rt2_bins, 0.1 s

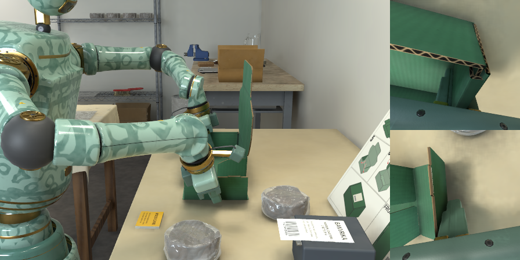R 576 -251 24, 29 48 -83, 16 -88 -45, 0. L 574 111 21, 31 0 -95, -1 100 0, 9. Base. Camera 554 -1177 418, -3 97 -25, 100 3 0

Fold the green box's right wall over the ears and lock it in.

0 128 128 128 128 128 128 255 128 128 128 128 128 128 238 128 128 128
